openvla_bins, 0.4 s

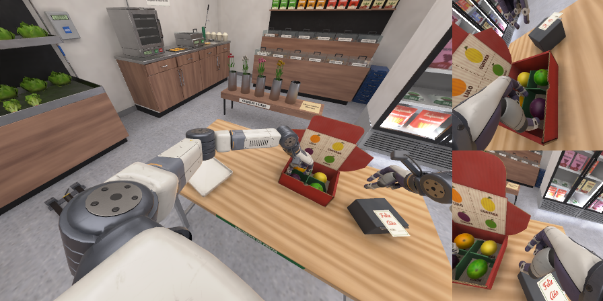R 529 118 557, -24 51 83, 72 -48 50, 14, tips 15 27 124, 15 67 125, 7 44 74, -10 40 66, -21 39 59. L 331 102 701, 0 72 69, -100 -2 2, 37, tips 16 -11 125, 14 -81 125, 6 -45 62, -10 -43 56, -22 -42 51. Base. Head 43 42. Camera 631, 0 -74 -67

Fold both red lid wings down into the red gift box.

128 128 128 128 128 128 36 128 128 128 128 128 128 128 128 128 128 128 128 128 128 128 131 86 92 123 110 105 99 128 128 128 128 128 128 128 128 135 128 130 134 128 130 133 128 128 128 128 128
